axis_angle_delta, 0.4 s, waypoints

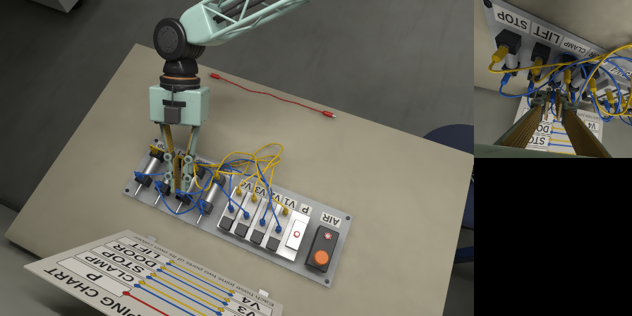R 931 684 89, -20 71 -67, -96 -28 0, 12. Camera 647 814 839, 22 -31 -92, -90 -42 -8

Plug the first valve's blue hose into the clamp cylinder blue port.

position: 0.0 0.0 -1.6; rotation: 0.55 -0.53 -0.64 0.1; gripper: 0.0
